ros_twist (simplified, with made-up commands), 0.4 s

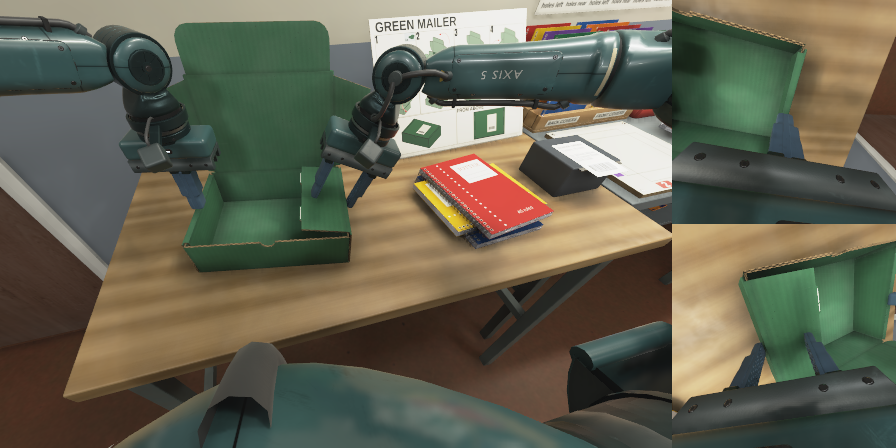R 468 -107 81, 7 40 -91, 16 90 40, 55. L 505 119 86, 0 1 -100, 16 99 1, 0. Base. Head -14 46. Camera 106 -20 395, 67 -17 -72, -24 -97 0

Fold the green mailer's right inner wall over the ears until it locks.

right_twist: {linear: {x: 0.002, y: 0.011, z: -0.026}, angular: {x: -0.58, y: 0.10, z: 0.00}}
right_gripper: {position: 0.050}
left_twist: {linear: {x: 0.000, y: 0.000, z: 0.000}, angular: {x: 0.00, y: 0.00, z: 0.00}}
left_gripper: {position: 0.000}
cmd_vel: {linear: {x: 0.000, y: 0.000}, angular: {z: 0.000}}
head: {pan: 0.00, tilt: 0.00}
